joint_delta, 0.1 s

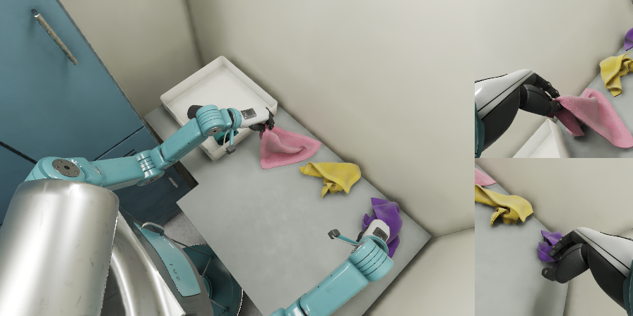R joints 34 10 1 92 10 -84 0, 582 -285 908, 0 0 -100, 100 -1 0, 29, tips 15 25 124, 21 69 125, 4 69 125. L joints 32 13 -17 106 14 -68 9, 595 152 982, 37 -9 -93, -89 24 -38, 0, tips 16 -41 125, 23 -55 125, 3 -52 126. Torso joints 334. Base. Camera 258 -181 1744, 23 37 -90, 76 -64 -7

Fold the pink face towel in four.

R500500500500500500500501t500500500i500500500m500500500 L499490500548475479519500t502472486i497518492m502511494
